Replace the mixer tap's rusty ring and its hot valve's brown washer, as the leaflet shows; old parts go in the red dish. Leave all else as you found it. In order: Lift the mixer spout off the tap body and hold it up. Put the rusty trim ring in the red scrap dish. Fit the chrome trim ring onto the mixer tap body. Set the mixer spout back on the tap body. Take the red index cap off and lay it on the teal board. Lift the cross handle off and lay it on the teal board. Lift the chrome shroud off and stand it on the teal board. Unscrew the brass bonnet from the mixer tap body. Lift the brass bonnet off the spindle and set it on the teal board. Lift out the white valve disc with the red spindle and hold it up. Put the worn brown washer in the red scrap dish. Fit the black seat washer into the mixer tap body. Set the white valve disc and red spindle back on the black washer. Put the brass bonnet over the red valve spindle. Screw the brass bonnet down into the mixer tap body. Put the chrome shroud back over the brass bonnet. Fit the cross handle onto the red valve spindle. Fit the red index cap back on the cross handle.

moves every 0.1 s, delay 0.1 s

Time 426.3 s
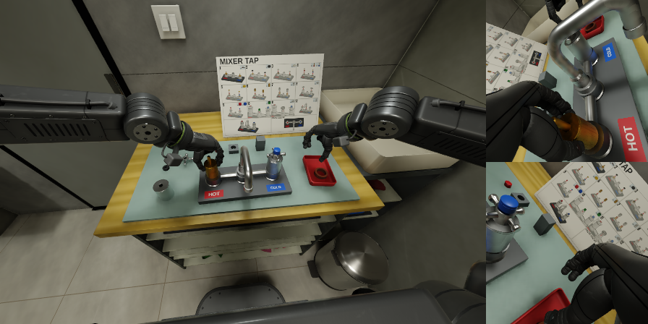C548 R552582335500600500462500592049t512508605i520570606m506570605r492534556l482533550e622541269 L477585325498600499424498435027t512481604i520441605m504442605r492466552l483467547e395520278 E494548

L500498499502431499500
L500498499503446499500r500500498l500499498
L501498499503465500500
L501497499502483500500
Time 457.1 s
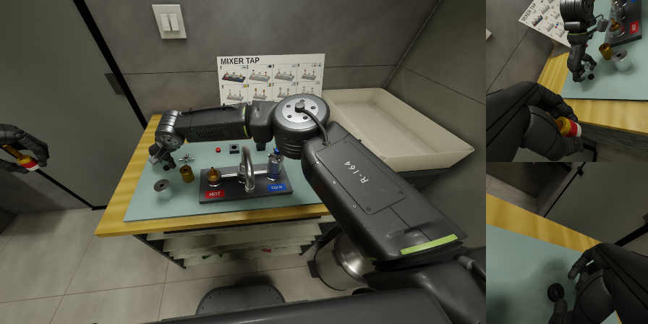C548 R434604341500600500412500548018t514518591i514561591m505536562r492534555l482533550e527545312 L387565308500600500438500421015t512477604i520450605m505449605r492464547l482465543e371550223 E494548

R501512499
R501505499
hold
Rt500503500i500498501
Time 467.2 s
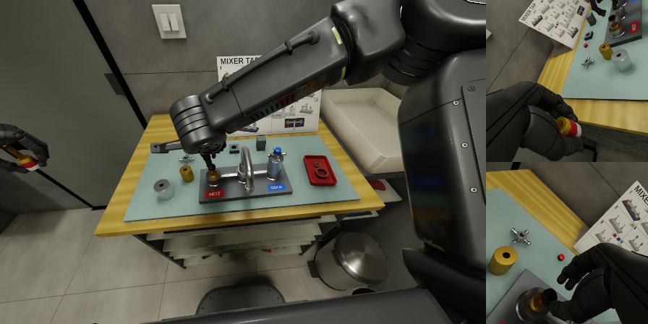C548 R478579325500600500491500600020t513521605i520554606m505554605r492534555l482533550e550505302 L387565308500600500438500421015t512477604i520450605m505449605r492464547l482465543e370550223 E494548

R501501499t500503499i500499499l501500500
R501503498t500507498i500498499m500498499r500500499l500500499
R501505498t500501500i500501500m500501500r500500501l500501500
R501506498t500503499i500499500m500498499r499500500
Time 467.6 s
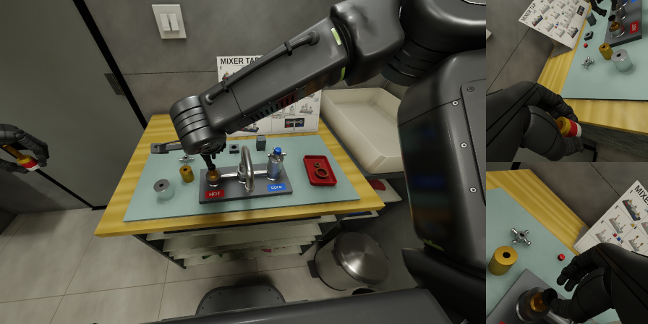C548 R478579325500600500491500600015t513524604i520551605m505552605r492534555l482533550e550505302 L387565308500600500438500421015t512477604i520450605m505449605r492464547l482465543e370550223 E494548

R501507498t500504500i500499500r500500498l500500498
R501507498t500504499
R501506498t500498501i500502501m500502501r500500501l500499501
R501504498t500497501r500500502l500500501
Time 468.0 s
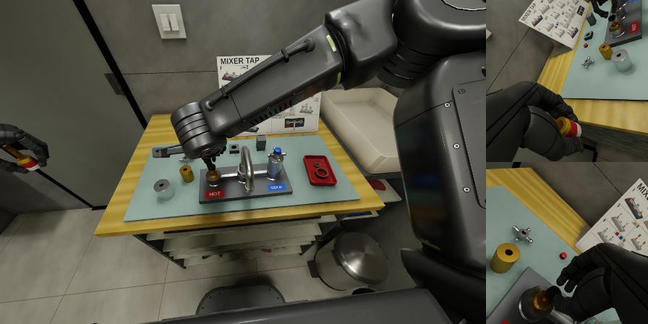C548 R478582324500600500491500600009t513528603i520550605m505551604r492534553l482533548e550506302 L387565308500600500438500421015t512477604i520450605m505449605r492464547l482465543e370550223 E494548

hold
Rl500500501
Rt500504500i500495500m500496500 Lt501487496m500504499
Rm500495500
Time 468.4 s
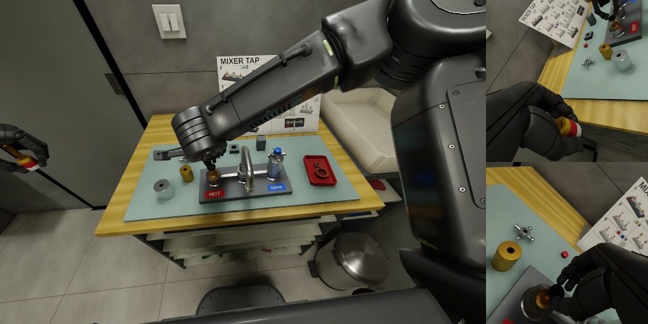C548 R478583324500600500491500600014t513526604i520553606m505553605r492534555l482533549e549507303 L387565308500600500438500421015t512477604i520450605m505449605r492464547l482465543e370550223 E494548

hold
Rt500501500i500498499m500499499
Rt500502499i500497499m500499499r500500499l501500498
Rt500503499i500496499m500499499r500500498
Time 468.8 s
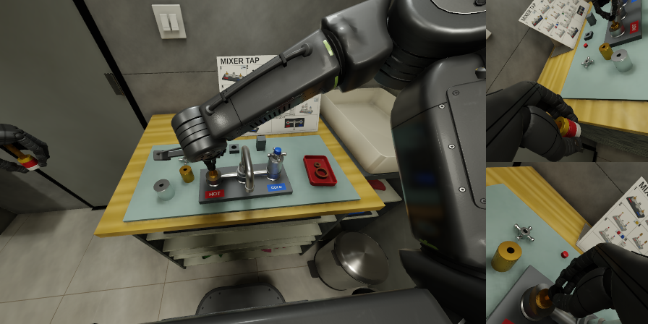C548 R478583324500600500491500600006t513529604i520549606m505548605r492534555l482533550e549507303 L387565308500600500438500421015t511477604i520450605m505448606r492464547l482465543e370550223 E494548

Rt500503499r500500497
Rt500501501i500501500m500499501r500500501l500500501
Rt500501500i499500500m501500500r500500501l500500501 Lm500506498
Rt500497501i500502501m500501501r500500502
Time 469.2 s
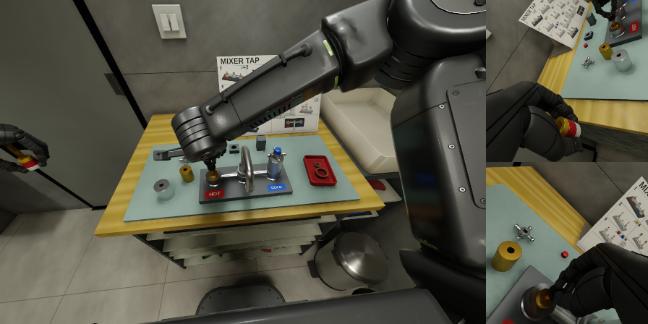C548 R478583324500600500491500600002t513532604i520546605m505547605r492534554l482533549e549507303 L387565308500600500438500421015t511477604i520450605m505448606r492464547l482465543e370550223 E494548

R501500499t500499500m500500501l500500501
R501503499
R501505499m500499500
R501507499
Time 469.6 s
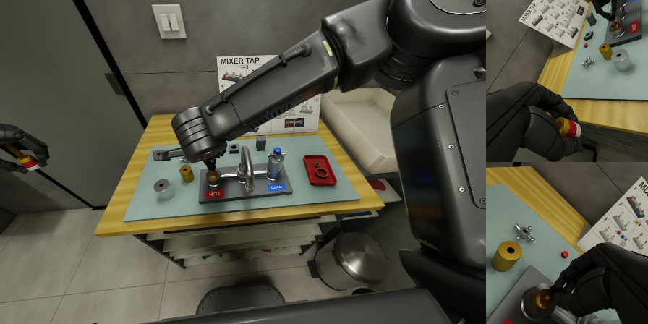C548 R478583324500600500491500600004t513531604i520547606m505548606r492534555l482533550e549507303 L387565308500600500438500421015t511477604i520450605m506449606r492464547l482465543e370550223 E494548

R501509499i500501500
R502511499t500501501 Lt503487496
R501512499
R501512499t499501501i501501500
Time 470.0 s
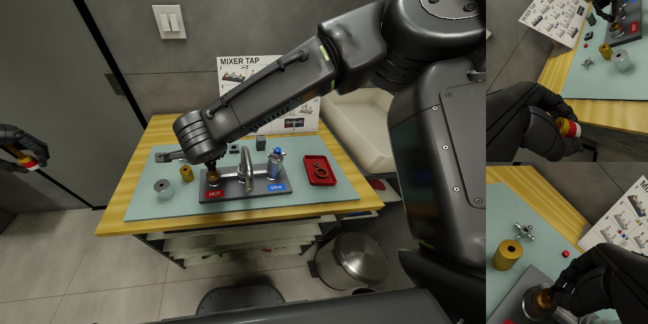C548 R478585325500600500491500600003t513531604i520547606m505547605r492534555l482533550e549508304 L387565308500600500438500421015t512477604i520450605m506449606r492464547l482465543e370550224 E494548

R501511499
R501511499i501501500
R501511499
R501512499t500501499m501501500
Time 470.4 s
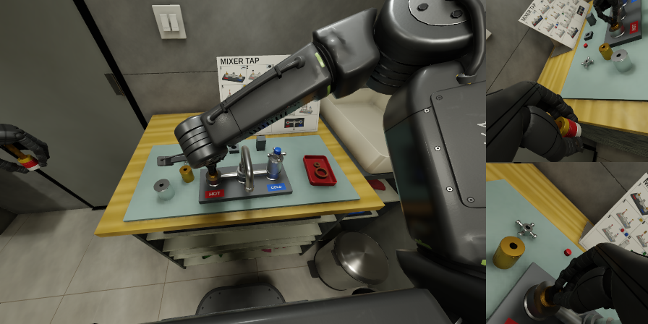C548 R478587325500600500491500600003t512531605i520547605m505547605r492534555l482533550e548509304 L387565308500600500438500421015t512477604i520450605m506449606r492464547l482465543e370550224 E494548

R501512499e495503502
R502512499
R502512499m500501501
R502513498i500502501
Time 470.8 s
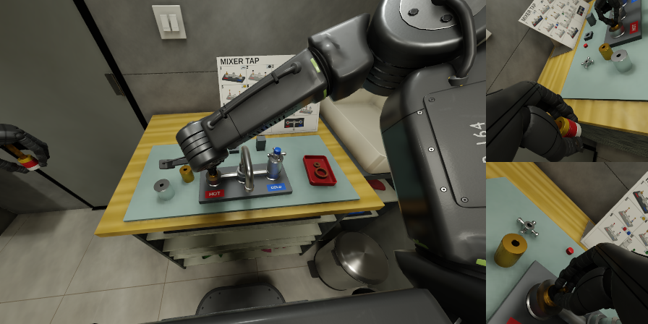C548 R477589325500600501491499600003t512531604i520546605m506547604r492534555l482533550e547509305 L387565308500600500438500421015t512477604i520450605m506449606r492464547l482465543e370550224 E494548

R502514498t501501500
R502514498i500502501m500503502
hold
Ri500503501
Rt502502500i500503502
Rm500504503 Lt502487497i499507497m499506497
Rt502499500i500506502m500507503
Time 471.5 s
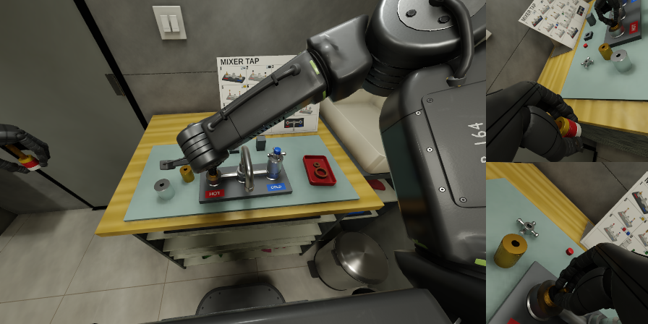C547 R477589325499600502491498600003t512531605i520546604m505546604r492534555l482533550e547510305 L387565308500600500438500421015t512477604i520450605m506449606r492464547l482465543e370550224 E494548

R502511499t503493499i500513501m500514502 L507500502
R502507499t503491499i500515501m500515502 L516501504
R502502499t503490500i500516502m500516503 L532503507
R503497500t501493500i500515503m500514503 L548505509
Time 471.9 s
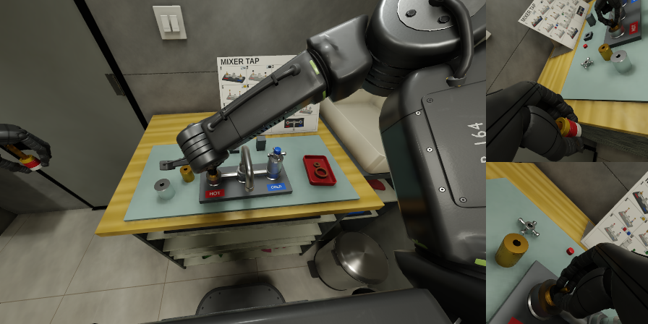C547 R477589325500600501491499600009t513528604i519549603m505550603r492534555l482533550e547510305 L388565309500600500438500421015t513477604i520450604m505450605r492464547l482465543e370550225 E494548

R502490501t499499501i501514503m501513504 L561507511
R502482500i501499500m501507502 L566509511
R503466499t498502500i501493499m500495499 L569508510
R506453498t499501500i500492499m500491498e517479486 L570509509
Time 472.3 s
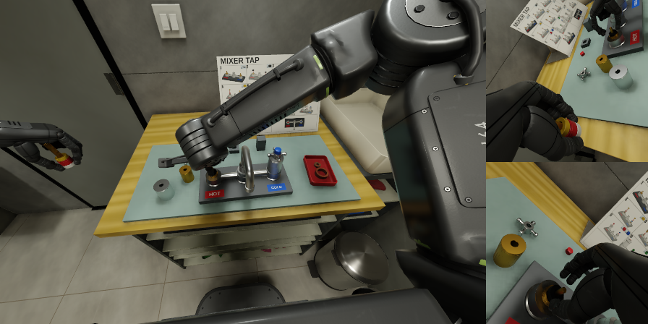C548 R478587324500600500491500600029t514522605i520564606m506565607r492534555l482533550e548508304 L405567311499600500438499421015t513477604i520450604m505450605r492464547l482465543e370549228 E494548

R514443501e525472479 L570509510
R525441503i500498500e532468471 L570510511
R538447505e543474472 L570511511
R549456506e553485475 L570511511e512489552
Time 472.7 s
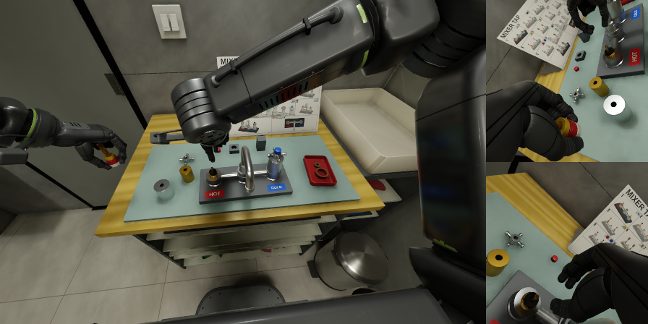C548 R481571325500600500491500600020t513523604i520556605m505556605r492534555l482533550e555501298 L427570315499600500438500421015t513477604i520450604m505450605r492464547l482465543e371547239 E494548

R558470507e560497481 L570512511
R565482508e564506483 L570512511
R568495509e564514484 L570513512
R568504509e563521483 L569514511
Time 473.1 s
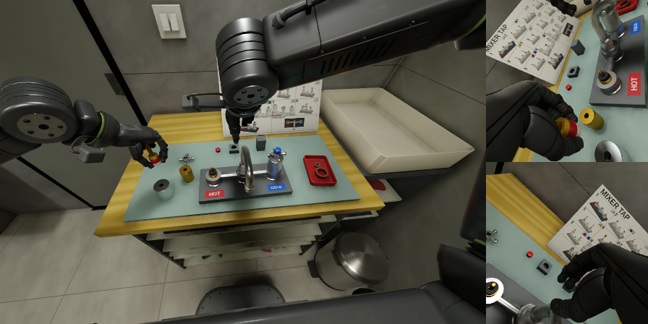C548 R498559327500600500491500600020t513523605i520556605m505556605r492534555l482533550e574497290 L449574319499600500438499421015t513477604i520450604m505450605r492464547l482465543e375543257 E494548

R567513509e560527483 L566517510
R566520509e558532482 L561518510
R562526508e554539485 L547519507
R558531507 L531518505
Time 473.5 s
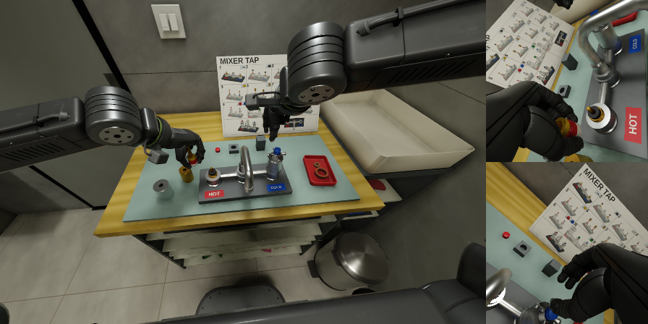C548 R519562331499600500491500600020t513523605i520556605m505556605r492534555l482533550e594505284 L470579323499600500438499422015t513477604i520450604m505450605r492464547l482465543e386541275 E494548

R545531505 L516513502
R530528503 L506507500t500490498i499505499m500503499
R515519501 Lt500491498
R506510500
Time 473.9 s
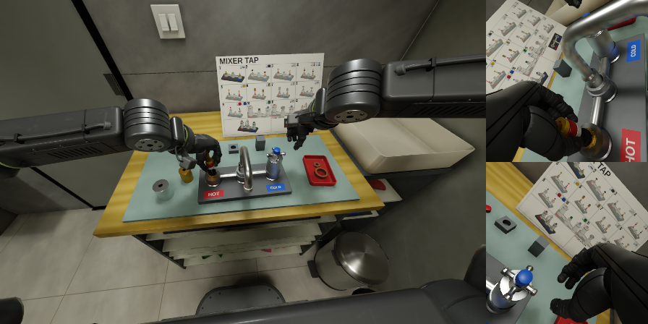C548 R535572333499600500491500600020t513523605i520556605m505556605r492534555l482533550e607517280 L477584324500600500438500421015t513477604i520450605m505449605r492464547l482465543e391542282 E494548

hold
hold
hold
hold
hold
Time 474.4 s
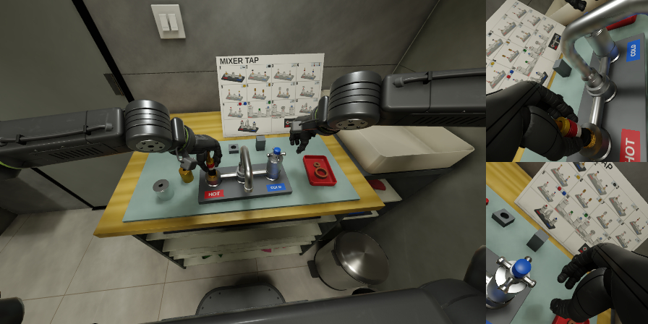C548 R537574333500600500491500600020t513523605i520556605m505556605r492534555l482533550e609519280 L477584324500600500438500421015t512477604i520450605m505449606r492464547l482465543e391542282 E494548

R499499499 L499499499
R498499499 L498499500
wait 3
L500500499
hold
hold
L501500499
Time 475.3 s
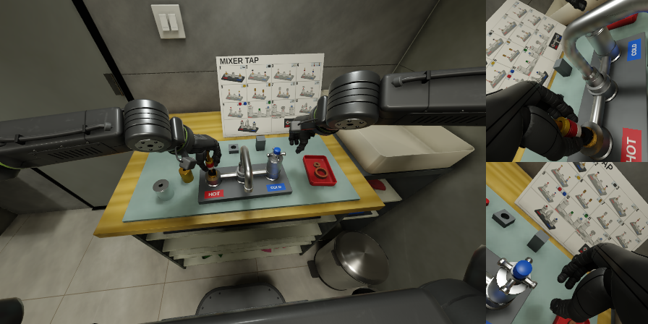C548 R536574333500600500491500600020t513523605i520556605m505556605r492534555l482533550e608519280 L477584324500600500438500421015t512477604i520450605m505449606r492464547l482465543e391542282 E494548

L502500500
L502501500
L501503500
L500505500
L500506499
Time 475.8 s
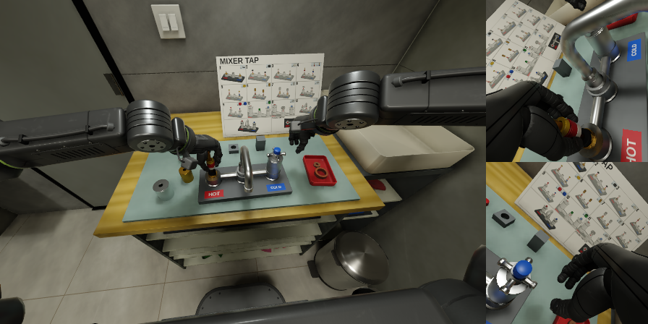C548 R536574333500600500491500600020t513523605i520556605m505556605r492534555l482533550e608519280 L478585324500600500438500421015t512477604i520450605m505449606r492464547l482465543e391542282 E494548

L500506499
L500507499
L500507499
L500507499
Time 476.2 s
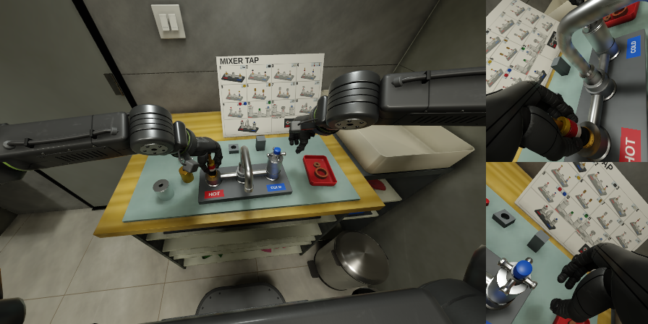C548 R536574333500600500491500600020t513523605i520556605m505556605r492534555l482533550e608519280 L478587325500600500438500421015t512477604i520450605m505449606r492464547l482465543e391543283 E494548

L500507499t502491498m500504498
L500506499
L500505499
hold
